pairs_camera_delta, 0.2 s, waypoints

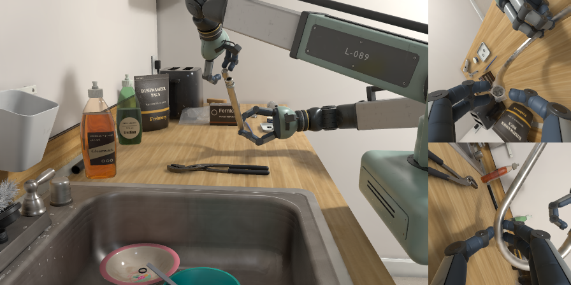R 79 -43 1113, -99 10 -7, -11 -99 5, 9, tips 0 -15 144, 12 12 145, -12 11 145. L 27 -194 1149, 23 56 79, -61 72 -34, 27, tips 0 22 130, 12 -22 131, -12 -21 130. Camera 1227, 1 -97 -25

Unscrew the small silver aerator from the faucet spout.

R: position x=+0 y=+0 z=+0 rotation rx=-0.5 ry=+0.0 rz=+0.2 grip=-9 thumb thumb_x=+0 thumb_y=+30 thumb_z=-17 index index_x=+0 index_y=-28 index_z=-16 middle middle_x=+0 middle_y=-25 middle_z=-14 | L: position x=+6 y=+0 z=-2 rotation rx=-0.5 ry=-1.4 rz=-1.8 grip=-7 thumb thumb_x=+0 thumb_y=-3 thumb_z=+0 index index_x=+0 index_y=+4 index_z=+0 middle middle_x=+0 middle_y=+4 middle_z=+0
